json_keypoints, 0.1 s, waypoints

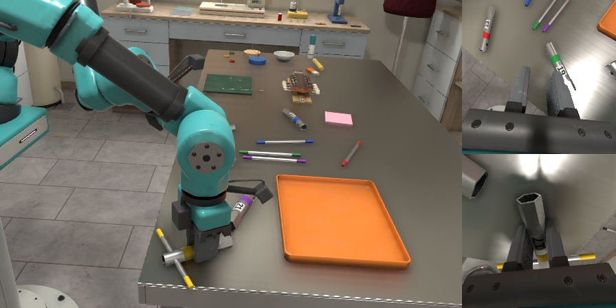R 742 -330 18, 0 -1 -100, 59 -81 1, 20. L 665 -76 121, 48 57 -67, 58 -78 -25, 26. Camera 847 -890 497, -10 88 -47, 99 15 6
{"right": {"points": [741.9, -329.2, 137.5, 730.2, -313.8, 17.4, 754.0, -346.4, 17.7]}, "left": {"points": [607.0, -143.9, 201.6, 678.2, -93.9, 115.7, 651.7, -58.0, 127.0]}}

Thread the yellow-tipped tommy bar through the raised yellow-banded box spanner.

{"right": {"points": [742.0, -328.9, 136.4, 736.1, -321.9, 16.3, 748.0, -338.3, 16.5]}, "left": {"points": [620.5, -137.3, 201.9, 688.2, -85.2, 114.5, 656.1, -52.8, 121.1]}}
